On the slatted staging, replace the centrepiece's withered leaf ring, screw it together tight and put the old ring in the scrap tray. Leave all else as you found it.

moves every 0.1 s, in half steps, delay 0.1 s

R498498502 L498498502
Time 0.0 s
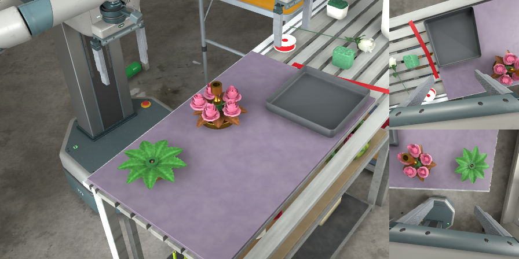C542 R436715548500600500427500431128e359659514 L563726600500600500427500431128e553671684

B504496500
B513487500
R498500498 B524476500
B532468500
B535465500
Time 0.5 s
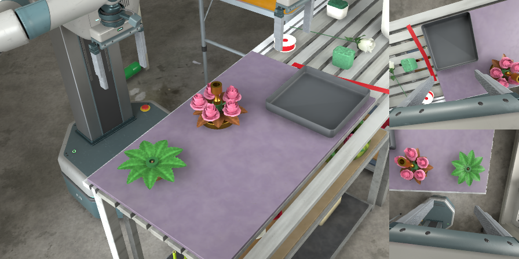C542 R436715536500600500427500431128e359660501 L562726588500600500427500431128e552671671

B533467500
B526474500
B514485500
hold
hold
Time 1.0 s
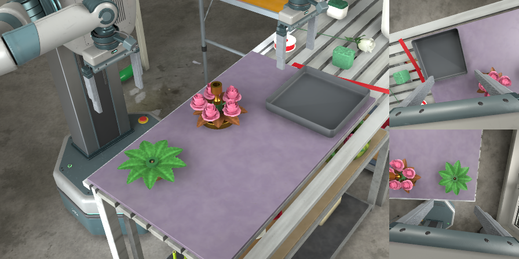C542 R435716519500600501427500432128e358659485 L561726571500600501427500431128e552671655

hold
hold
hold
hold
hold
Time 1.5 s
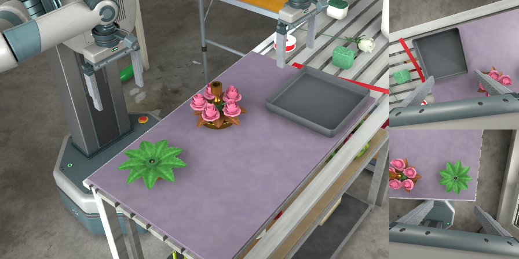C542 R435716520500600500427500431128e358659485 L562726572500600500427500431128e552671655

hold
hold
hold
hold
R519504514500512500460 L487504534
R543508529500526500460 L473510568
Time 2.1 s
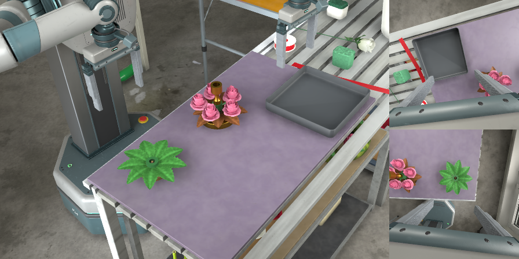C542 R435715520500600500426500432117e359659485 L561726572500600500427500431128e552671656

R564514544500538500460 L462518604
R577516553500546500466 L454522623
R581518554500550500500e599484517 L449524634e502518627
R581518554500550500500 L446524638e495518632
R581518554498550498500 L444524638e488518634
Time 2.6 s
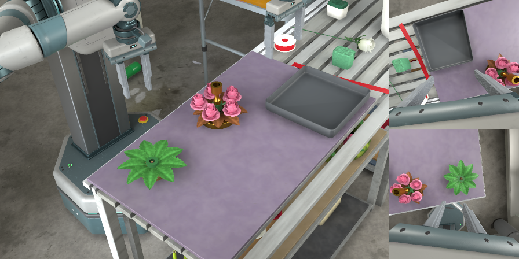C542 R450719529499600500410499457054e376656488 L553731595501600500427500431128e553675679

R583518554498550498500 L445524636e483520631
R583518554500550498500 L449522624
R583518554500550498500 L457518605
R583518554500552498500 L471510570
R583518552500552498500 L482504537
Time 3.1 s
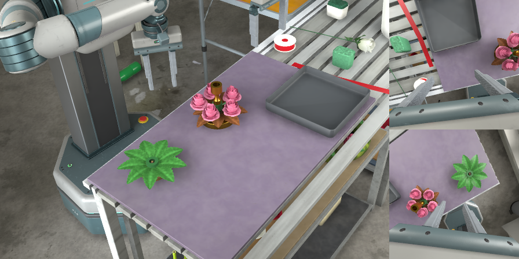C542 R466723540499600500401499490054e396654493 L545735618500600500427500431128e550678702

R581518552500550498500
R581520552500550498500
R581518554500550498500
R581518554500550500500e587498555
R577518553500550500500
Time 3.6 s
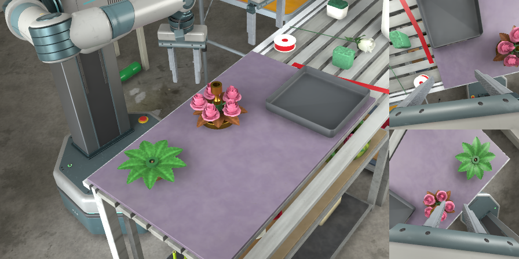C542 R483726550499600500403499524054e413654502 L544735619500600500427500431128e549678703

R574518548500550498500
R567518543498550498500
R557520539498548498500
R552530535500536498500
R546538532500522498500
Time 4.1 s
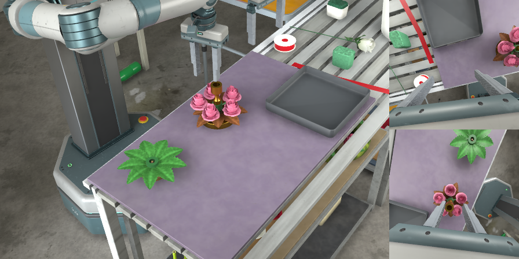C542 R496731559499600500416499554054e426654511 L544735619500600500427500431128e549679703

R532532521
hold
R505506505
hold
hold
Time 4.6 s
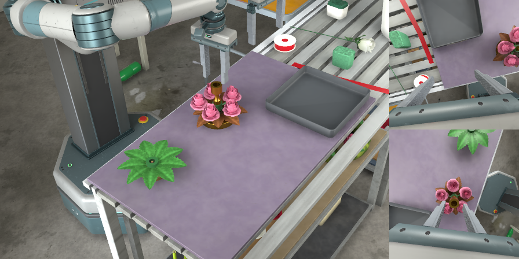C542 R501735561500600500418500557054e430657514 L544735619500600500427500431128e549679703

hold
hold
hold
R494496501 L496496501
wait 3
R498498500
hold
hold
R498508500500512500500
R498518500500522500500
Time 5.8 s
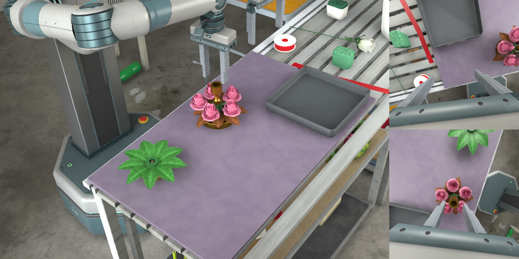C542 R500735561500600500418500558054e430656514 L544735619500600500427500431128e549679703

R500530500500530500500
R500540500500530500500
R500550500500522500500
R498554500
R498542500
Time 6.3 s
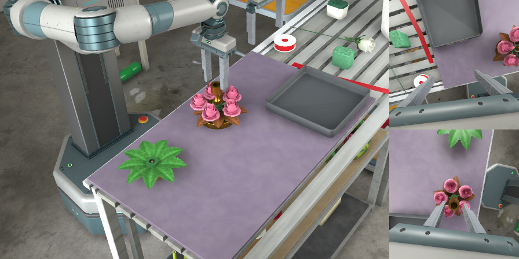C542 R501742561500600500429500571054e432660514 L544735619500600500427500431128e549679703

hold
hold
R498502500500500498460
R496500499500500498460
R496498499500500500460
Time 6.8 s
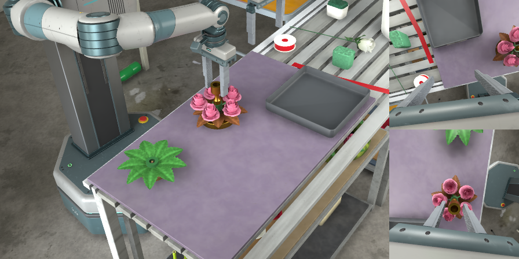C542 R501747561500600500430500571035e432662514 L544735619500600500427500431128e549679703

R498498500500500500490
R498498500500500500490
R498498500500500500490
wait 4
R496500499
R498502500500494500500
R498502500500456500500e504508501
R498502500500410500500
R498502500500376500500
R498502500500358500500
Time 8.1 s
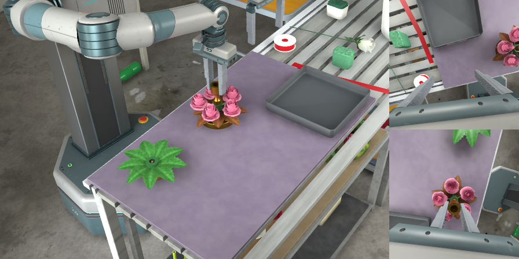C542 R501746561500600500414500551035e432664513 L544735619500600500427500431128e549679703

R498502498500352500500
R498502498500348500500e503524496
R498502498500348500500
R498502498500346500500
R498502498500346500500
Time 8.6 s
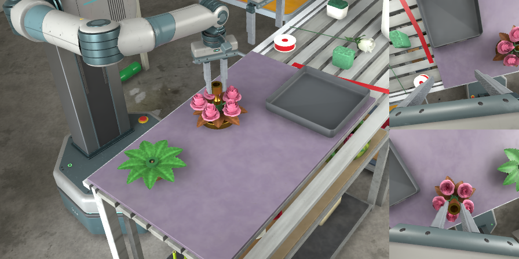C542 R501746561500600500410500456035e432668512 L544735619500600500427500431128e549679703

R498502498500346500500
R498502498500348500500
R498502498500348500500e502520498
R498502500500348500500
R498502500500354500500
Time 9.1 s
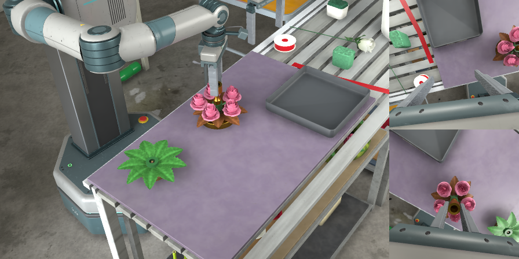C542 R501746561500600500491500400035e432672511 L544735619500600500427500431128e549679703

R498502500500392500500
R498502500500436500500
hold
hold
hold
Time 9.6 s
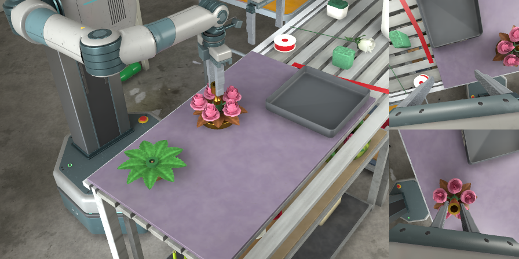C542 R501746561500600500546500411035e432673511 L544735619500600500427500431128e549679703

hold
R498502500500500500510
R498502500500500500508
hold
hold
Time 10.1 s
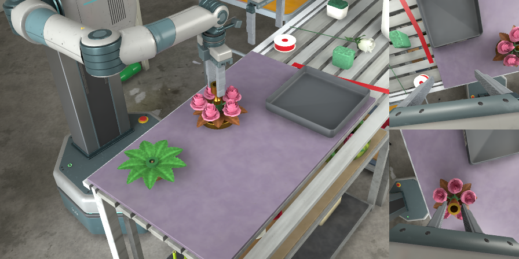C542 R501747561500600500547500412043e432674511 L544735619500600500427500431128e549679703

R498498502500506500500
R498498502500546500500
R498498500500590500500e500490502
R498498500500628500500
R498498500500644498500
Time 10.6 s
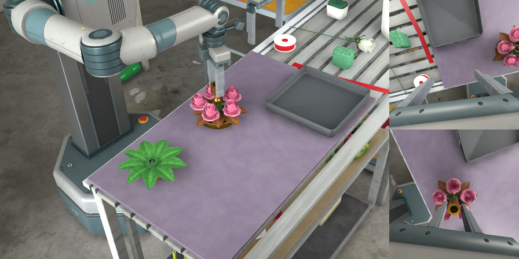C542 R501747561499600500521500402043e432672511 L544735619500600500427500431128e549679703

R498498502500652498500
R496498499500654500500e501482504
R498496500500654500500
R498496500500654500500
R498498502500654500500
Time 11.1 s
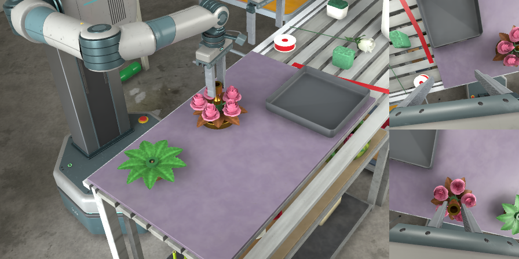C542 R501747561500600500428500431043e432668512 L544735619500600500427500431128e549679703

R498498502500654500500
R498496502500654498500e501478506
R498498500500656498500
R496498499500656500500
R498498500500656500500
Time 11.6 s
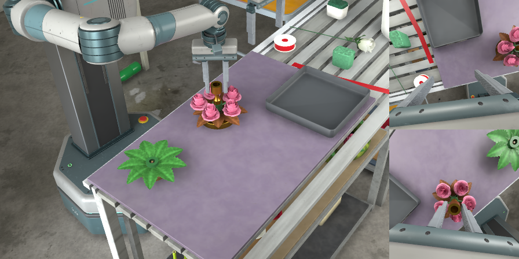C542 R501747561500600500404500527043e432664513 L544735619500600500427500431128e549679703

R498498500500654500500e502472511
R498498502500654500500
R498496502500654498500
R498496502500654498500
R496498499500654500500
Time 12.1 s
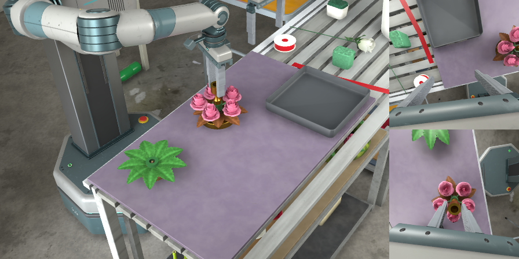C542 R501747561500600500475500597043e432658515 L544735619500600500427500431128e549679703

R498498500500656500500e506466520
R496498499500656500500
R498496500500656500500
R496496499500654500500
R498496500500654500500
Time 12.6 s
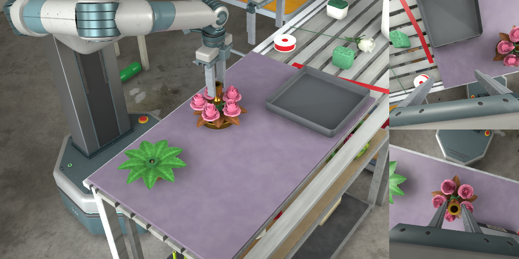C542 R501747561500600500572500570043e432651518 L544735619500600500427500431128e549679703

R498498502500654500500
R498498500500654500500e507456534
R498498500500654500500
R498496500500648500500
R498496500500610500500
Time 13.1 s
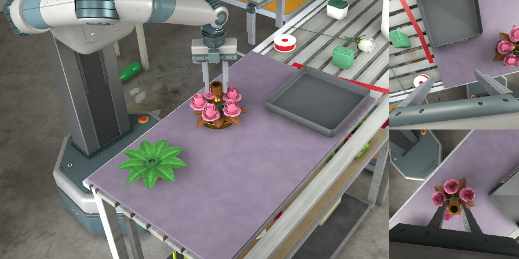C542 R501747561500600500596500474043e433642524 L544735619500600500427500431128e549679703

hold
hold
R498498500500510500460
R498498502500502500460
R498498502500500500460
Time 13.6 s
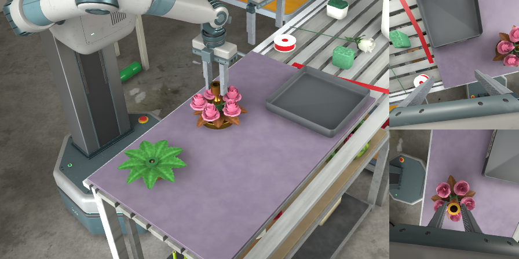C542 R501746561500600500580500440035e433639527 L544735619500600500427500431128e549679703

R498498500500500500490
R498498500500500500490
R498498500500500500490
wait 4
R498498500500452500500
R498496500500406500500
R498496500500368500500
